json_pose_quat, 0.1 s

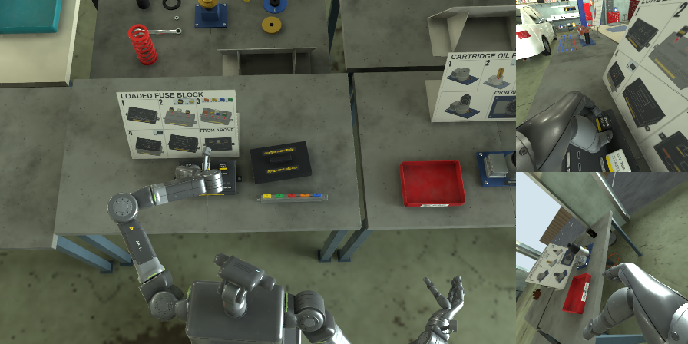R 175 -648 187, 95 20 -24, 12 -95 -30, 96, tips 15 -12 123, 21 106 124, 4 106 125, -13 107 122, -28 104 102. L 557 227 65, 51 5 -86, 8 -100 -1, 12, tips 17 -28 124, 15 -66 126, 7 -45 63, -10 -43 56, -22 -42 51. Base. Camera -64 -101 1783, 34 4 -94, 6 -100 -2
{"right": {"position": [0.175, -0.648, 0.187], "rotation": [0.158, -0.785, 0.042, -0.597], "gripper": 0.096, "thumb": [0.015, -0.012, 0.123], "index": [0.021, 0.106, 0.124], "middle": [0.004, 0.106, 0.125], "ring": [-0.013, 0.107, 0.122], "little": [-0.028, 0.104, 0.102]}, "left": {"position": [0.557, 0.227, 0.065], "rotation": [0.015, -0.963, -0.038, -0.265], "gripper": 0.012, "thumb": [0.017, -0.028, 0.124], "index": [0.015, -0.066, 0.126], "middle": [0.007, -0.045, 0.063], "ring": [-0.010, -0.043, 0.056], "little": [-0.022, -0.042, 0.051]}, "base": [0.000, 0.000, 0.000]}

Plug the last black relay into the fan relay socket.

{"right": {"position": [0.175, -0.649, 0.187]}, "left": {"position": [0.558, 0.227, 0.068], "rotation": [0.015, -0.963, -0.037, -0.265], "gripper": 0.014, "thumb": [0.017, -0.026, 0.124], "index": [0.015, -0.066, 0.125], "ring": [-0.011, -0.043, 0.056], "little": [-0.021, -0.042, 0.051]}}
